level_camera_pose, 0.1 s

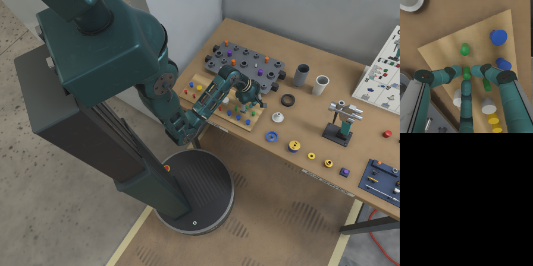R 86 955 570, 0 100 0, -99 0 -10, 19, tips 0 -18 152, 15 9 153, -16 9 152. Base. Camera 981, -11 90 42, 99 13 0
R521739392500600500401500490019t500500500i500500500m500500500 B500500500

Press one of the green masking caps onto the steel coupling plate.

R521739392500600500401500490011t500505500i496497500m503498500
